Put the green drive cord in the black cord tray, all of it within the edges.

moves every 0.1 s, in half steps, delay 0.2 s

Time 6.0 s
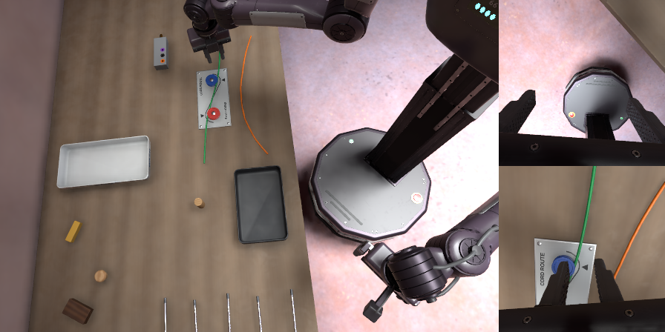C571 R456721413500600500597500524030e541651385 L555698254500600500432500573110e630652303

R497542532502526501500
R499534522500520500500e480494515
R501524513499514502500
R501510508500508503500
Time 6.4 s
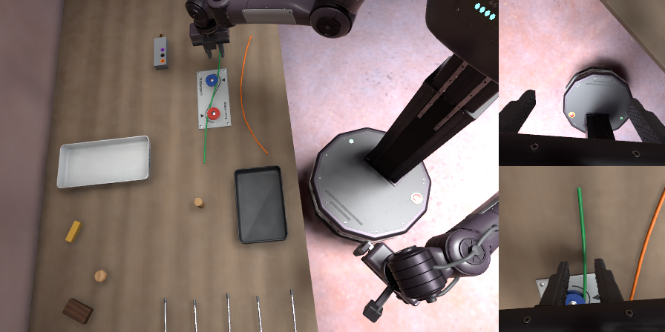C571 R454731422501600500600499502030e535649388 L555698254500600500432500573110e630652303

hold
hold
hold
R503500500
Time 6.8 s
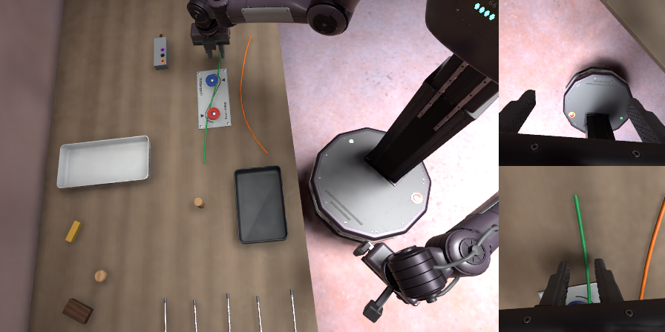C571 R454733423500600500600500497030e533649389 L555698254500600500432500573110e630652303

hold
R503500500500500500492
R506502499500498500500
R506506499
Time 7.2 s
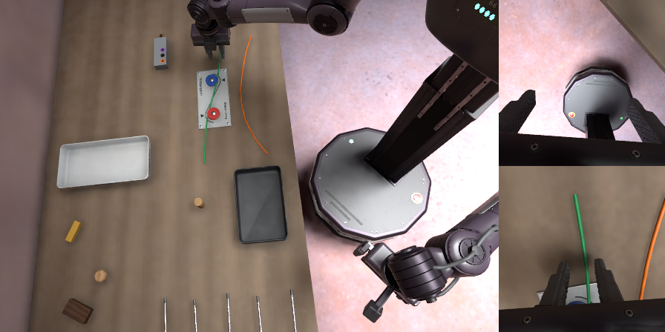C571 R454733423500600500600500497030e533649389 L555698254500600500432500573110e630652303

R507508500500498500500
R507508500500498500500
R508510499500498500500
R507508497500498500500
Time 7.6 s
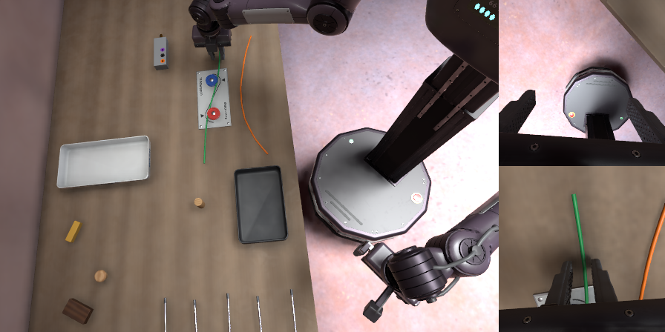C571 R455735423500600500600500499022e533649390 L555698254500600500432500573110e630652303

R506508499500498500500
R503508500
R503508500
R503508500
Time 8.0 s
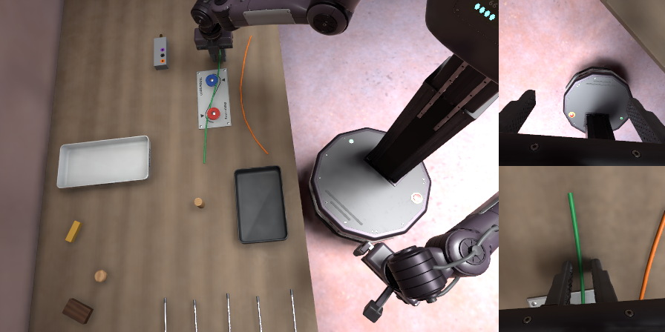C571 R456738423500600500600500500022e533649390 L555698254500600500432500573110e630652303

R503498500
hold
hold
hold
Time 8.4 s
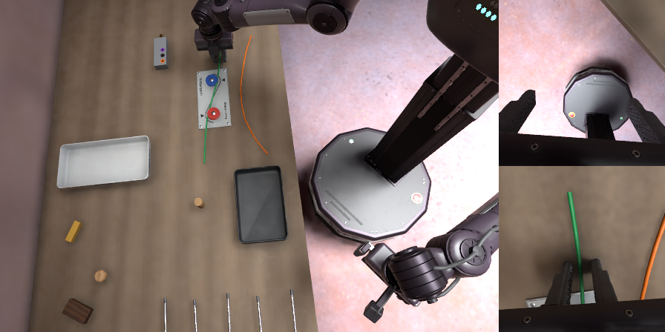C571 R456738423500600500600500500022e533649390 L555698254500600500432500573110e630652303

hold
R502498501
R502498501500500500478
hold
R503496500
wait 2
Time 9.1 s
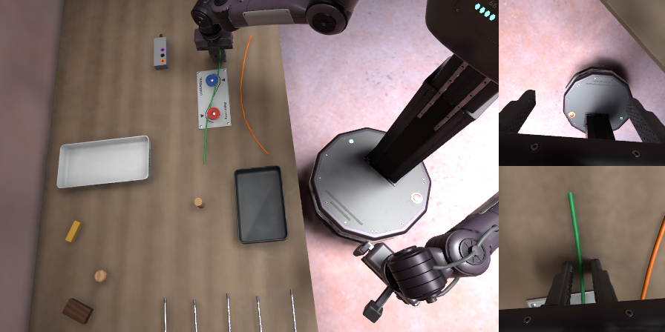C571 R455738423500600500600500500015e533649390 L555698254500600500432500573110e630652303

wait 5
R503496500
R504496501
R504496501
hold
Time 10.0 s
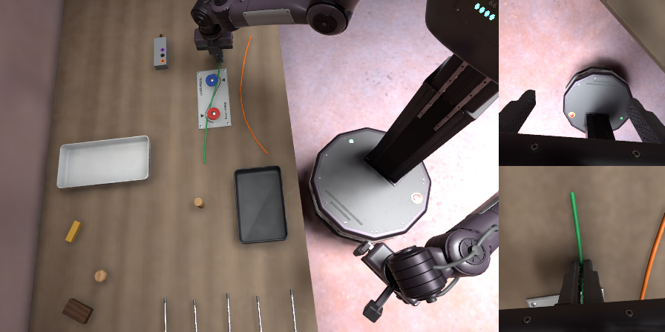C571 R456738423500600500600500500003e533649390 L555698254500600500432500573110e630652303

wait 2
R503496500
R503492500
R503486500
R501480498
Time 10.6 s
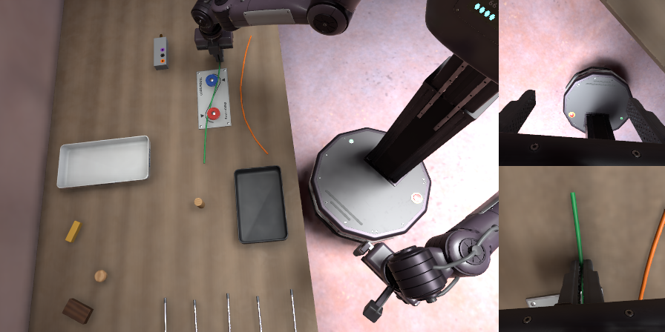C571 R456737423500600500600500500003e533649390 L555698254500600500432500573110e630652303

R502470497
R503462495
R503452492500500503500
R503442490499500504500
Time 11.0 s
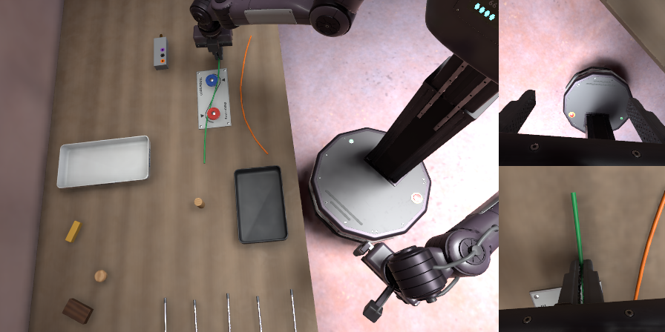C571 R456733422500600500600500500003e535650389 L555698254500600500432500573110e630652303

R502434484499500504500
R502426480500500507500
R502418472499500509500
R503416468499500509500
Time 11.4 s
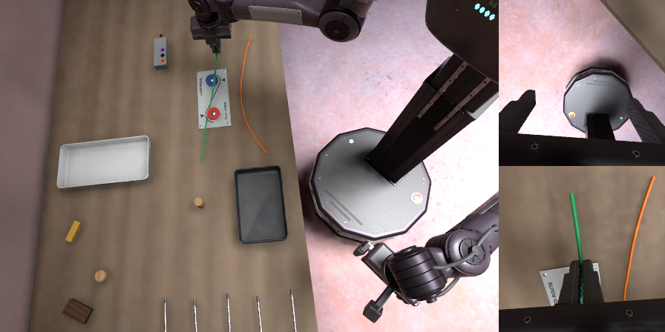C571 R456721420497600500600503500003e540651386 L555698254500600500432500573110e630652303

R501414461499500512500
R502414455498500513500
R503414448498500516500
R502414445498500516500
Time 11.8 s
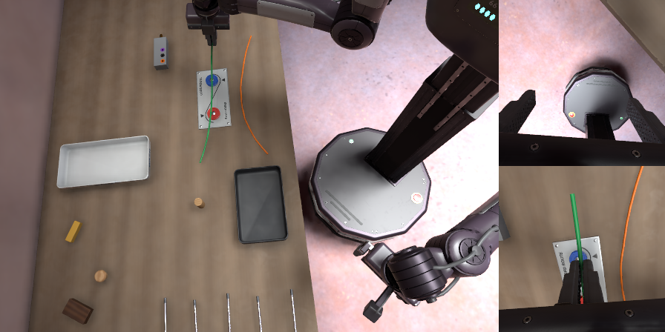C571 R456702413489599500599511500003e546652381 L555698254500600500432500573110e630652303

R503416441498498516500
R501418437498496516500
R502420435498496516500e520500499
R502422435500498514500e517500507
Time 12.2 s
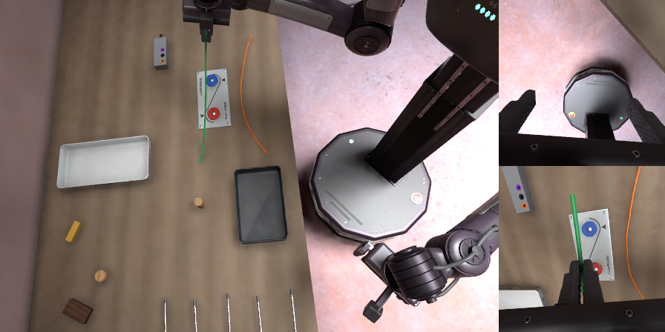C571 R456683401477597499597523501003e553652377 L555698254500600500432500573110e630652303

R506426433500496514500
R509432433500496514500
R514440429501496513500
R519448425500496510500
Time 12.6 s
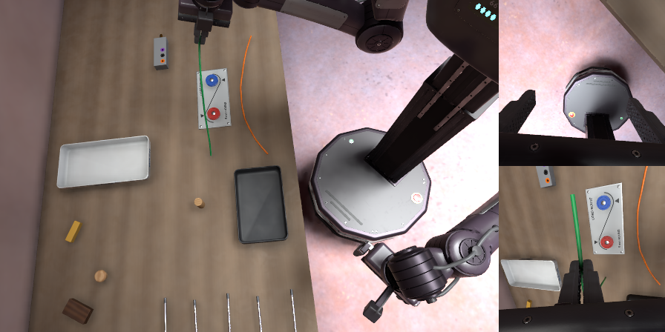C571 R456666386466594498594534503003e557652379 L555698254500600500432500573110e630652303

R523458423499496509500
R525466420500496507500
R533474415499496504500
R537482413498496503500
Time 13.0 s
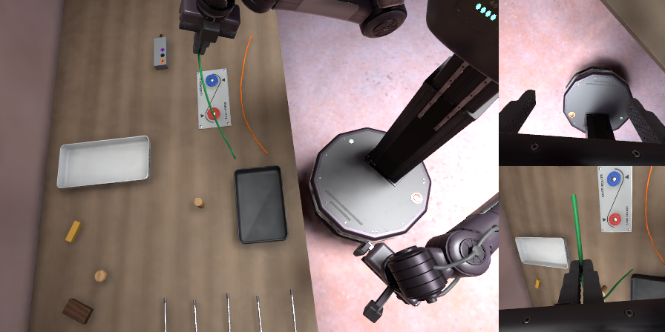C571 R459656371458591498591542506003e558652390 L555698254500600500432500573110e630652303

R540490416
R541496418
R538498426e450494511
R533500435e457496499
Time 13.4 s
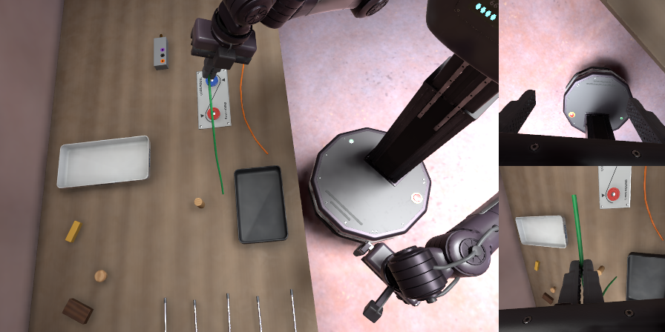C571 R467651350455589497589545508003e551649402 L555698254500600500432500573110e630652303

R529500445e461498492
R525500454e466498489
R521498463e475498487
R517498473e482498487
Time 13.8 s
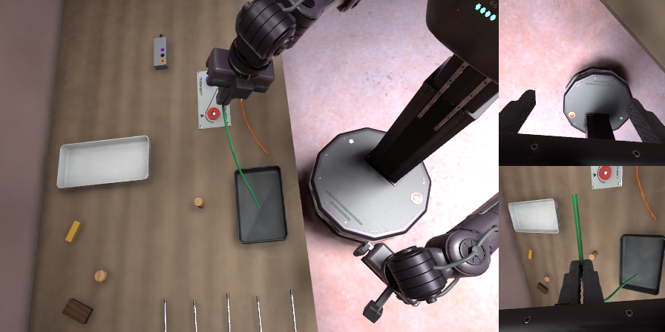C571 R475651335455589496589545508003e540648404 L555698254500600500432500573110e630652303

R510498483e487500491
R507498490e493502493
Re498502496
hold
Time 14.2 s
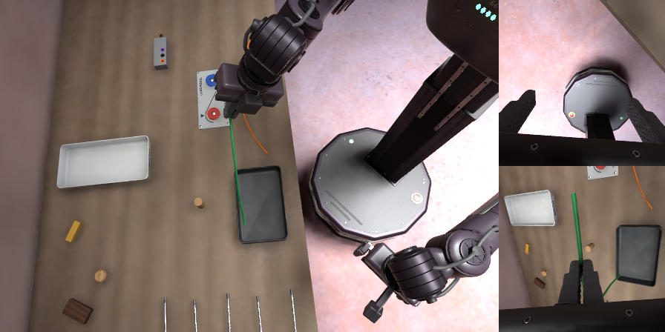C571 R478651329455589496589545508003e536647402 L555698254500600500432500573110e630652303

R502498501499500502500
hold
hold
hold
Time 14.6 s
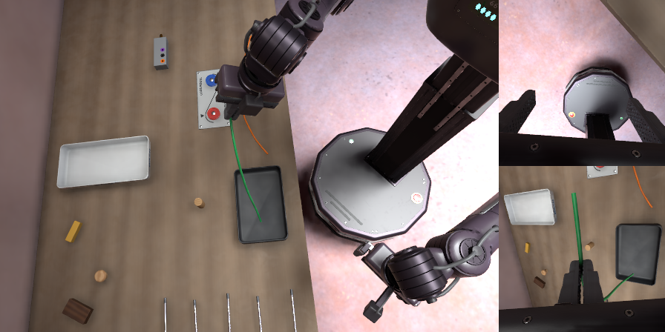C571 R478651328455589496589545508003e536647402 L555698254500600500432500573110e630652303

hold
hold
hold
hold
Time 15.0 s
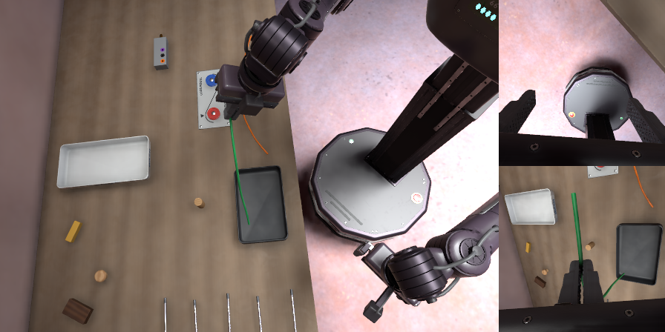C571 R478651328455589496589545508003e536647402 L555698254500600500432500573110e630652303

hold
hold
hold
hold
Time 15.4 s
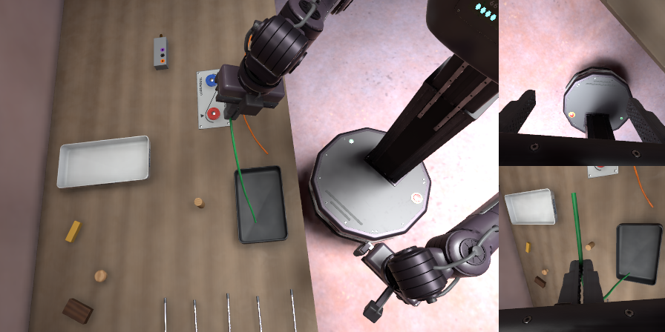C571 R478651328455589496589545508003e536647402 L555698254500600500432500573110e630652303

hold
hold
hold
hold
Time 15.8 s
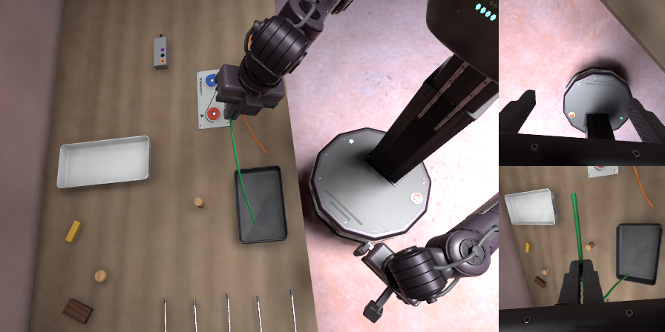C571 R478651328455589496589545508003e536647402 L555698254500600500432500573110e630652303

hold
hold
hold
hold
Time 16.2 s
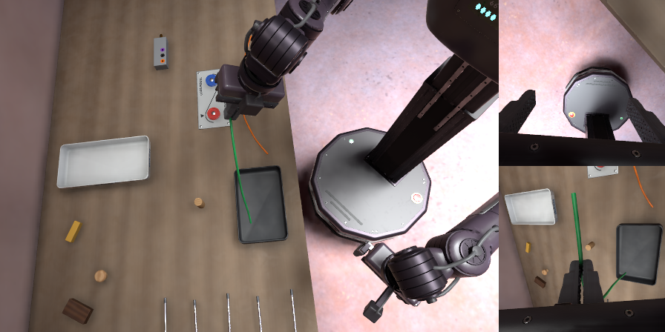C571 R478651328455589496589545507003e536647402 L555698254500600500432500573110e630652303

hold
hold
hold
hold
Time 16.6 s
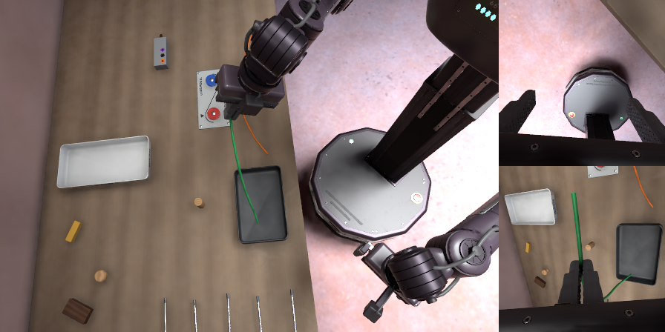C571 R478651328455589496589545507003e536647402 L555698254500600500432500573110e630652303

hold
hold
R507516507501496498500
R508534516504494498500
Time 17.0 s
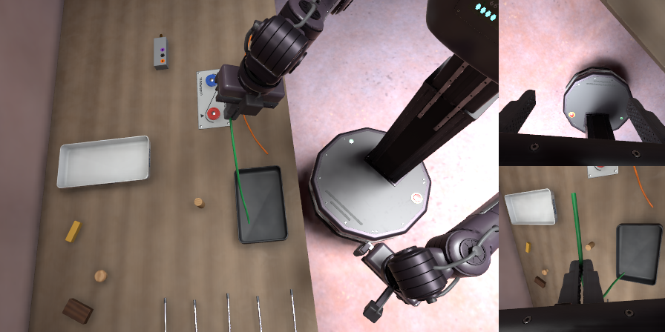C571 R478651328455589496589545507003e536647402 L555698254500600500432500573110e630652303

R503554527507490497500
R497570532507486497500
R491580533508484496500
R486584534509482494500
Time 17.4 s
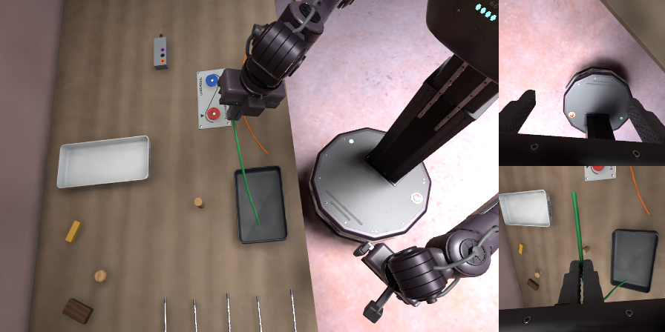C571 R478658332457590496589544513003e541647407 L555698254500600500432500573110e630652303

R485586531511480495500
R486586530510476497500
R485584528511474495500
R487582525512472494500
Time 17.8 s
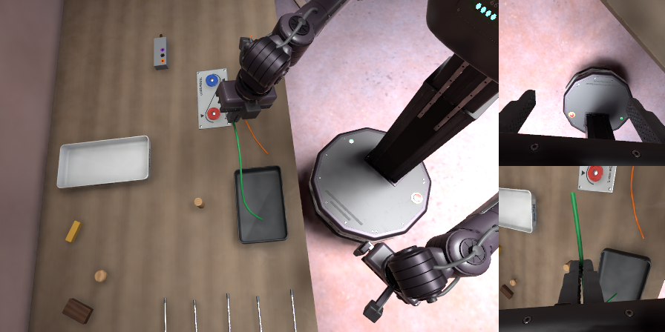C571 R475677339461592497588538528003e551646410 L555698254500600500432500573110e630652303

R488578521513468495500
R488576516512468496500
R490568510512466496500e480502501
R494558508512466496500e473500503
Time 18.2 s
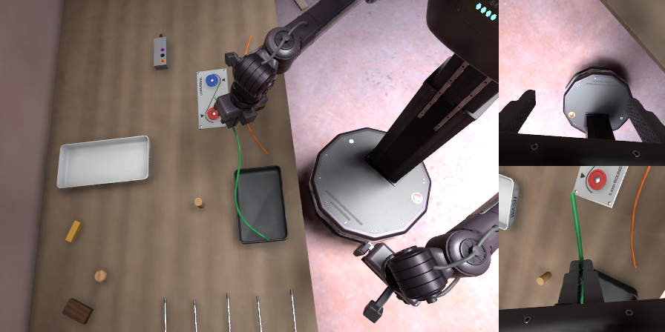C571 R472694344465594497582532547003e557647408 L555698254500600500432500573110e630652303

R495550504511466495500e473500500
R500542497511464495500e471498499
R503534492511464498500e470498501
R504528488511466498500
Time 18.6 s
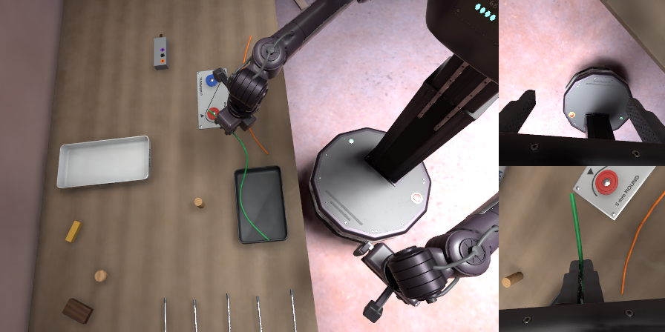C571 R470709346469595498567524570003e552647409 L555698254500600500432500573110e630652303

R505522486511466498500
R505514482510464500500
R508510479510464500500
R508508479510466500500
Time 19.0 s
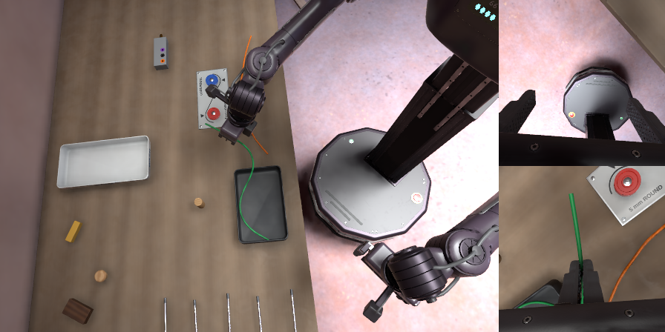C571 R470717344471596498543515589003e545647409 L555698254500600500432500573110e630652303

R512506476510464500500
R510504475510464500500
R511502474510464500500
R511500474510466500500
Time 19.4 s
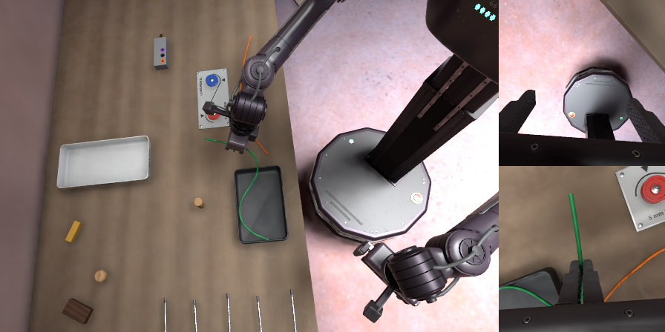C571 R471720339472596498517507598003e539646409 L555698254500600500432500573110e630652303

R513500475510466500500
R514500473509464501500
R514500473509464501500e466492489
R514500473510464500500
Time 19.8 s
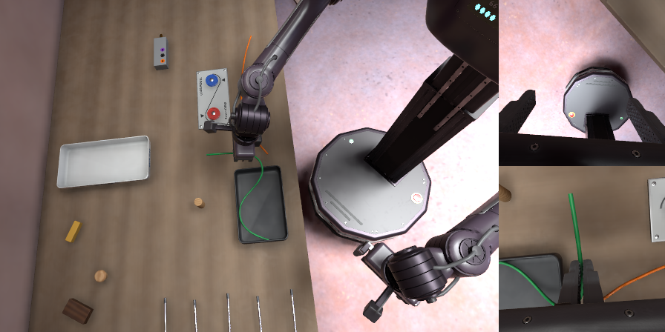C571 R473720333473596498489499599003e534645407 L555698254500600500432500573110e630652303

R512500472510464500500
R512502472509464501500
R513502475509466501500
R514504473510466503500
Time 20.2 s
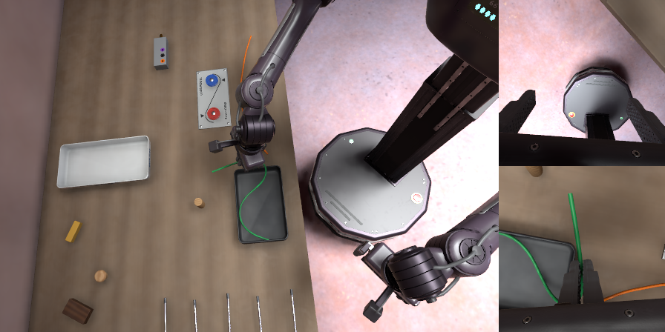C571 R476721327473596498465492593003e527644404 L555698254500600500432500573110e630652303

R512504472510464503500
R511504474510464500500
R511506474510464500500
R511508474509464501500
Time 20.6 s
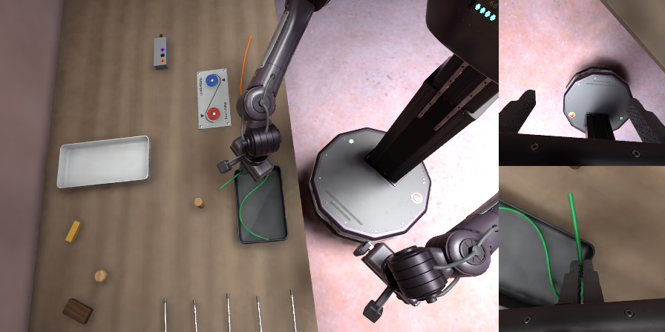C571 R478722321472596498439484577003e522643400 L555698254500600500432500573110e630652303

R508510474509466501500
R507512476510466500500
R507512476510464500500
R505514476509464501500
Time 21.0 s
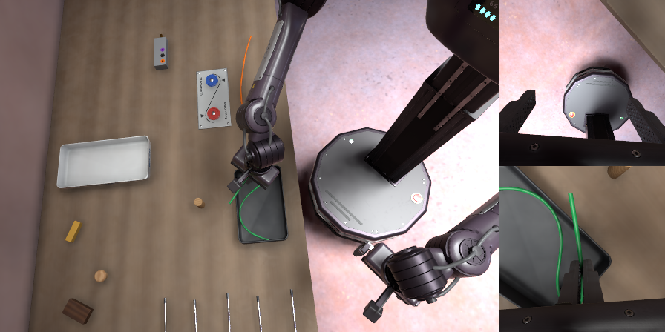C571 R480724315472596498420478556003e517641395 L555698254500600500432500573110e630652303

R505516476509464501500
R505516476510464500500
R505516476510466500500
R503518475510466503500
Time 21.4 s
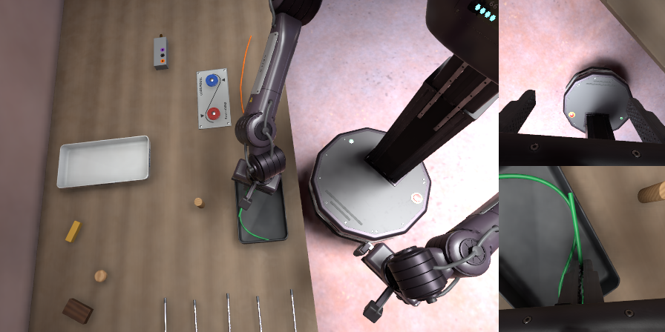C571 R480727310473596498409475534003e513640389 L555698254500600500432500573110e630652303

R503518475509466501500
R501516478509468501500
R502514484507474500500
R501508488504482501500
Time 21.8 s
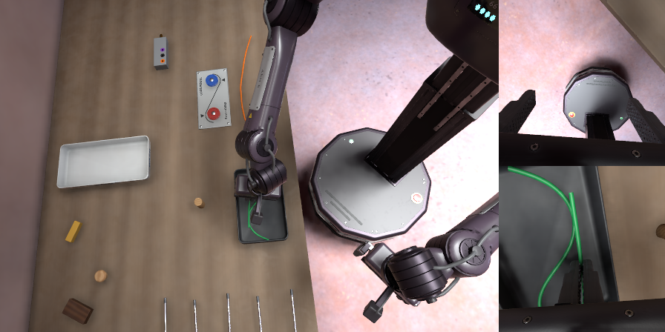C571 R481732304473596498404473502003e510638381 L555698254500600500432500573110e630652303

R501504496502490501500
hold
hold
hold
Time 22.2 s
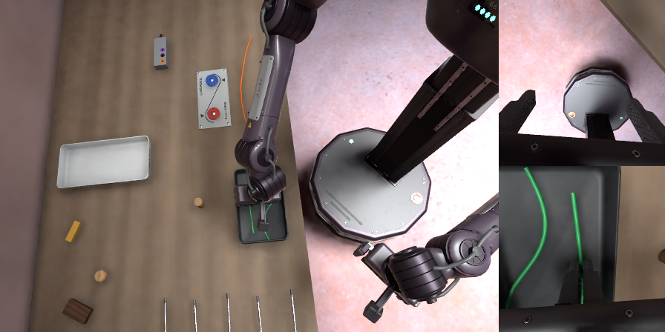C571 R480735301472596498405472487003e509637376 L555698253500600500432500573110e630652303

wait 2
R503498500500500500512
R502496497
R502496494
R503496490
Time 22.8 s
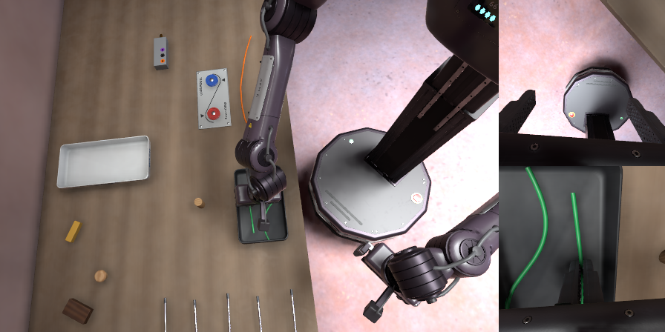C571 R481735301473596498405473487003e509637376 L555698254500600500432500573110e630652303

R503496485
R503496482
R502496480
R504496473
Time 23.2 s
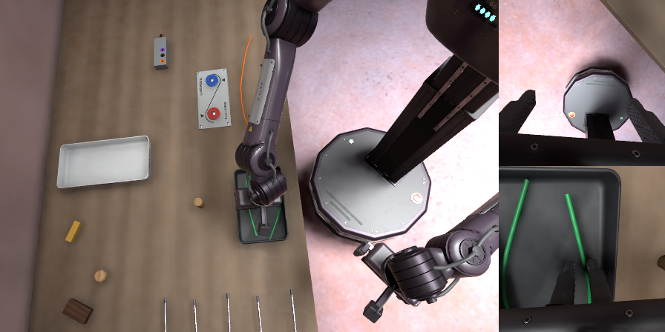C571 R481734298473596498405473487015e509637374 L555698254500600500432500573110e630652303

R505496469
R506494467
R504492466
R505490469
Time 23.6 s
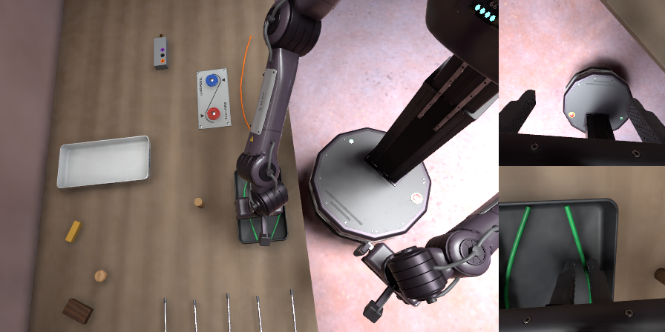C571 R481734291473596498405473487015e511637368 L555698254500600500432500573110e630652303

R504480473
R503468482
R501454491
R501442498e489494509
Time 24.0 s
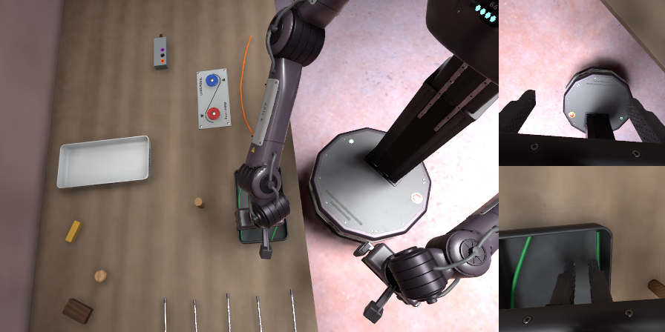C571 R482732285473596498405472487015e512636362 L555698253500600500432500573110e630652303

R503432502e489496512
R502422504
R501416506
R501412506
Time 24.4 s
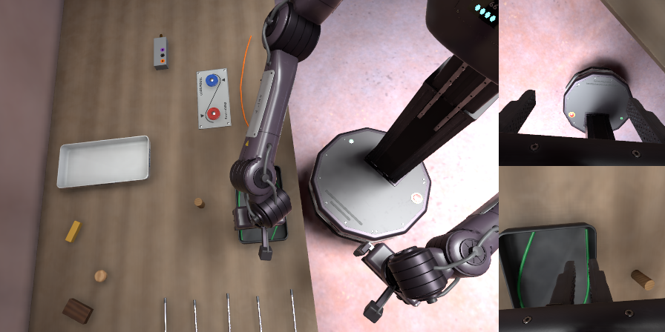C571 R482717284472596497405472487015e510636364 L555698254500600500432500573110e630652303

R501422506
R501440506
R502468504
hold
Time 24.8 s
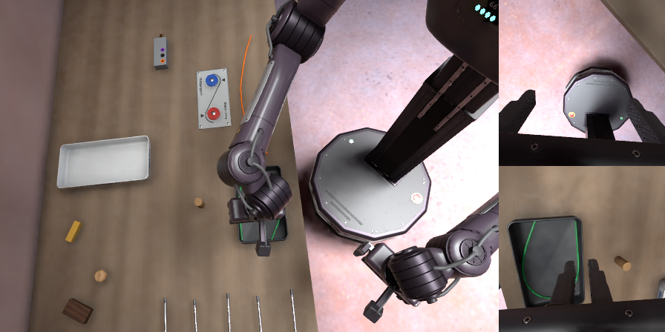C571 R482700285472596497405472487015e512638365 L555698254500600500432500573110e630652303

R502498501
hold
hold
hold
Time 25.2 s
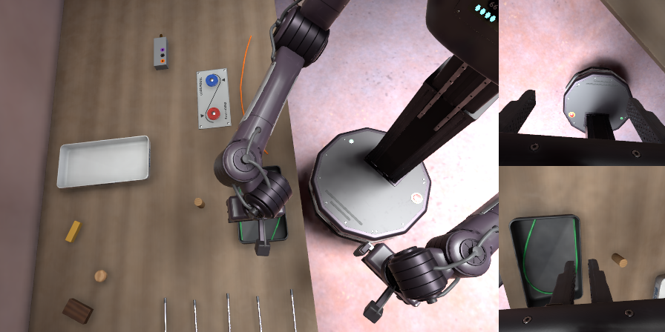C571 R482697285472596498405472487015e514639364 L555698253500600500432500573110e630652303

hold
hold
hold
hold
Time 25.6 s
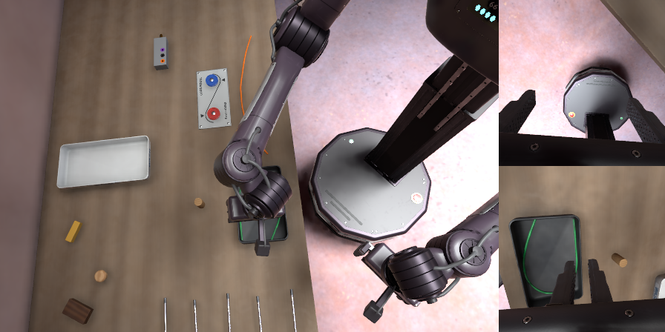C571 R482697285472596498405472487015e515639363 L555698253500600500432500573110e630652303

hold
hold
hold
hold
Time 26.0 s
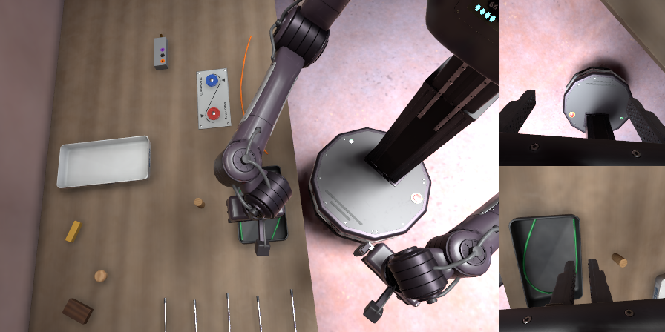C571 R482697285473596498405472487015e515639363 L555698253500600500432500573110e630652303

done
